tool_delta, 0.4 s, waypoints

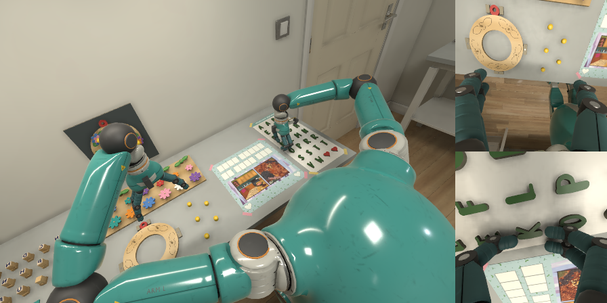R 142 716 737, 1 100 -1, 37 -2 -93, 36, tips 0 -27 130, 12 26 131, -12 26 131. L -274 482 332, 1 100 0, 83 -1 56, 126, tips 0 75 145, 12 -74 147, -12 -74 147. Base. Camera 717, -12 69 71, 99 17 0

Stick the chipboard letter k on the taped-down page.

R500500500500500500493t500501499i500496500m500496500 L500500500 B500500500
